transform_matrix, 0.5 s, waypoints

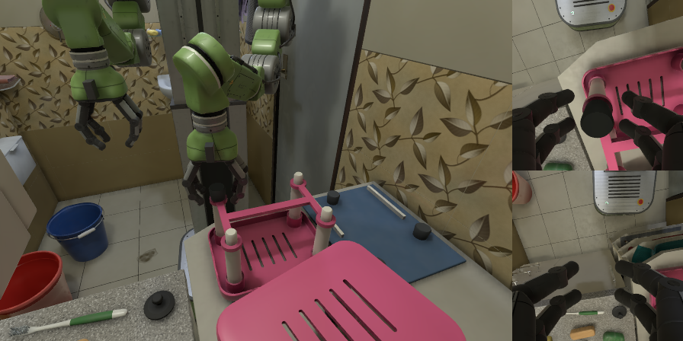R 335 -204 232, 0 0 -100, 0 100 0, 39, tips 18 -28 147, 18 27 146, -18 27 146, -18 -27 146. L 455 0 145, 1 0 -100, 14 99 0, 52, tips 18 34 147, 18 -34 147, -18 -34 147, -18 34 147. Base. Camera 901 2 487, -82 15 -55, 18 98 -1
right matrix: -1.000 0.000 0.002 0.335 0.000 1.000 0.003 -0.204 -0.002 0.003 -1.000 0.232; gripper: 0.039; thumb: 0.018 -0.028 0.147; index: 0.018 0.027 0.146; middle: -0.018 0.027 0.146; ring: -0.018 -0.027 0.146
left matrix: -0.990 0.138 0.005 0.455 0.138 0.990 0.001 0.000 -0.005 0.001 -1.000 0.145; gripper: 0.052; thumb: 0.018 0.034 0.147; index: 0.018 -0.034 0.147; middle: -0.018 -0.034 0.147; ring: -0.018 0.034 0.147
base: 0.000 0.000 0.000

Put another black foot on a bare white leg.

right matrix: -1.000 0.000 0.004 0.335 0.000 1.000 0.002 -0.204 -0.004 0.002 -1.000 0.232; gripper: 0.040; index: 0.018 0.028 0.146; middle: -0.018 0.028 0.146; ring: -0.018 -0.028 0.146
left matrix: -0.990 0.138 -0.001 0.471 0.138 0.990 0.004 0.038 0.001 0.004 -1.000 0.225; thumb: 0.018 0.034 0.146; ring: -0.018 0.034 0.146
